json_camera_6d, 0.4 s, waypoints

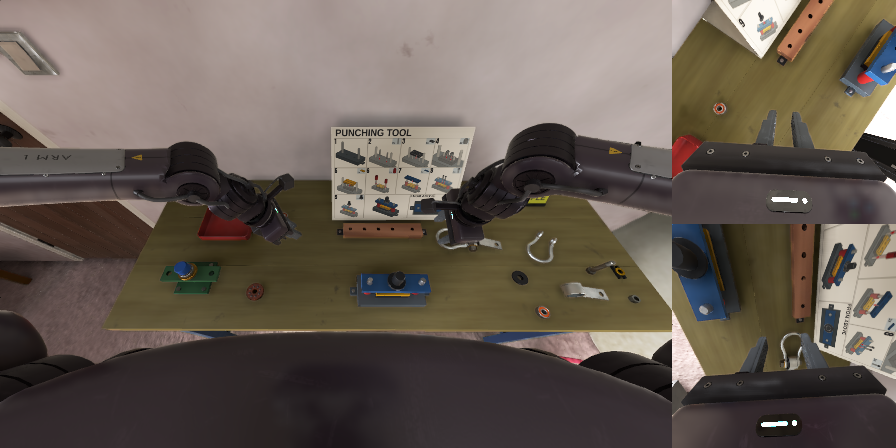R 265 14 561, 2 31 95, -3 -95 31, 48. L -110 16 584, 37 31 88, 49 73 -47, 22. Base. Head 0 57. Camera 653, 0 -54 -84
{"right": {"position": [0.265, 0.014, 0.561], "rotation": [-0.999, 0.031, 0.013, -0.026, -0.952, 0.306], "gripper": 0.048}, "left": {"position": [-0.110, 0.016, 0.584], "rotation": [0.787, -0.606, -0.118, 0.494, 0.733, -0.468], "gripper": 0.022}, "base": [0.000, 0.000, 0.000], "head": [0.000, 0.995]}

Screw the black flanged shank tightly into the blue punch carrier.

{"done": true}
